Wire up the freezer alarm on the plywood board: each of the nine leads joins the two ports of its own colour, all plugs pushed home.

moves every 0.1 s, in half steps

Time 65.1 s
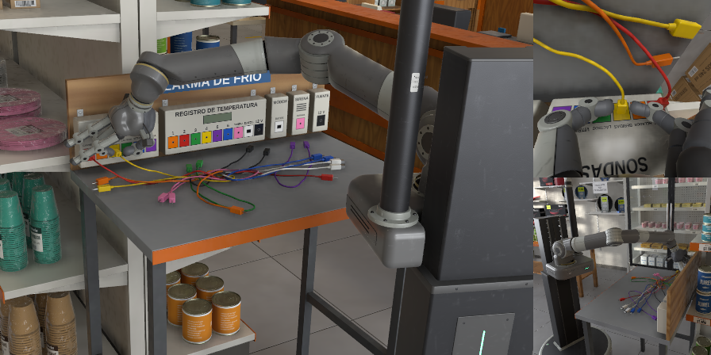C521 R407655688462586534418486444023t500476658i530625657m500522660r470623659e531580658

hold
hold
hold
Rt500503500m500495500r500502498
hold
Rt500503500m500495500
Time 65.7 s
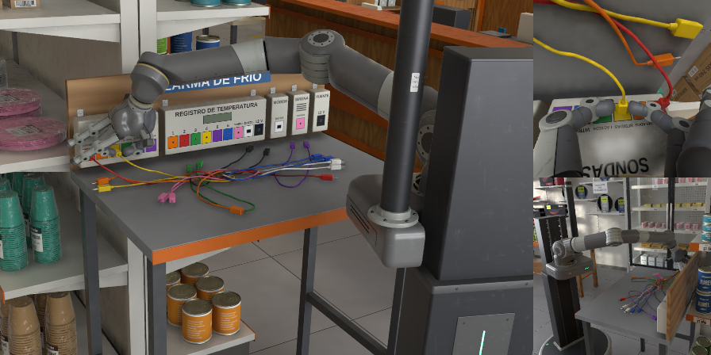C521 R407655688462586534418486444017t500478658i530625657m500518660r470622659e531580658

Rt500504500m500495500
Rt500504500m500501500
Rt500504500m500501500
Rt500504499
R500500500t500504499
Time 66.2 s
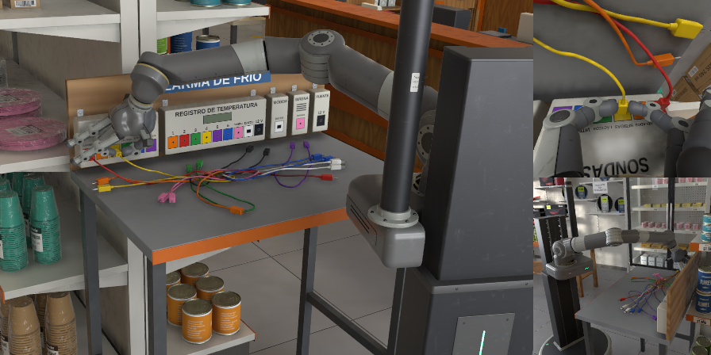C521 R407655688462586534418486444013t500482658i530625657m500519660r470622660e531580658

Rt500507496i500497503m500486493r500501499
Rt500514490i500493506m500473483r500498502
Rt500520485i500493506m500465474r500494505
Ri500492506m500467476r500492506
Rt500521486i500492506m500466476r500492506
